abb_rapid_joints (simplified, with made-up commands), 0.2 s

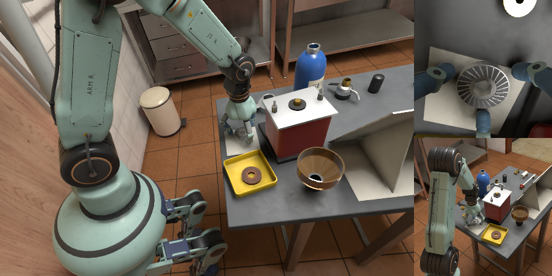R joints -4 16 121 -1 32 41, 378 25 19, -1 0 -100, 80 -60 -1, 68, tips 0 -42 147, 37 21 146, -36 21 147. Torso joints 143. Base. Camera 150 -438 583, 15 66 -73, 89 -41 -20
MoveAbsJ [-3.5,15.7,121.2,-1.1,32.2,41.3], v10, fine, tool0;
g_MoveTo 68.0;
Set_thumb [0.0,-41.6,146.9];
Set_index [36.6,21.2,146.3];
Set_middle [-36.3,21.3,146.7];
Set_torso [143.1];
Set_base [0.0,0.0,0.0];

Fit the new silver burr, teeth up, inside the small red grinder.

MoveAbsJ [-3.5,16.0,121.1,-0.9,32.2,41.0], v10, fine, tool0;
g_MoveTo 59.5;
Set_thumb [0.0,-36.6,146.9];
Set_index [32.6,19.2,146.3];
Set_middle [-32.2,18.3,146.7];
